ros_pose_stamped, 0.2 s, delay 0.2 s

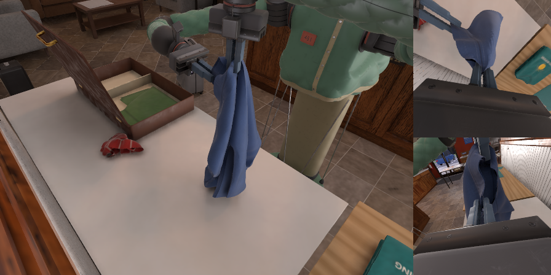R 704 -41 404, 1 98 -18, 100 -1 0, 9. L 728 52 475, 1 0 -100, -33 94 0, 6. Base. Camera 1146 394 736, -52 -53 -67, -72 69 1
right_pose: {position: {x: 0.7037, y: -0.0411, z: 0.4041}, orientation: {x: -0.544, y: -0.541, z: -0.454, w: 0.452}}
right_gripper: {position: 0.0086}
left_pose: {position: {x: 0.7283, y: 0.0521, z: 0.4749}, orientation: {x: -0.168, y: 0.986, z: 0.001, w: 0.003}}
left_gripper: {position: 0.0060}
base: {forward: 0.0000, left: 0.0000, turn_left: 0.000}

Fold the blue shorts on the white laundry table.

right_pose: {position: {x: 0.7070, y: -0.0652, z: 0.4262}, orientation: {x: -0.578, y: -0.572, z: -0.411, w: 0.412}}
right_gripper: {position: 0.0079}
left_pose: {position: {x: 0.7283, y: 0.0522, z: 0.4609}, orientation: {x: -0.297, y: 0.955, z: 0.002, w: 0.003}}
left_gripper: {position: 0.0063}
